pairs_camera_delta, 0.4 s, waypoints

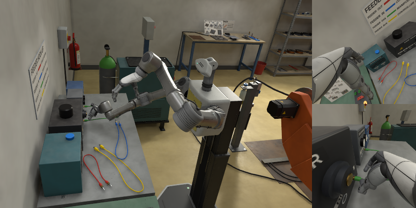R -521 103 1943, -64 71 29, -15 -49 86, 14, tips 16 29 122, 18 72 123, 7 47 79, -11 43 71. L -152 -35 1299, -9 87 48, 97 -4 25, 104, tips 9 10 133, 25 -112 135, 6 -113 135, -11 -113 131. Base. Camera 2019, 9 -87 -48

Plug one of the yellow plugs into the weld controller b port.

R: position x=+49 y=-6 z=-17 rotation rx=-0.3 ry=+10.5 rz=+8.1 grip=-1 thumb thumb_x=+0 thumb_y=+0 thumb_z=+0 index index_x=+0 index_y=+0 index_z=+0 middle middle_x=+0 middle_y=+0 middle_z=+0 ring ring_x=+0 ring_y=+0 ring_z=+0 | L: position x=+0 y=+0 z=+0 | base forward=+0 left=+0 turn_left=+0.0
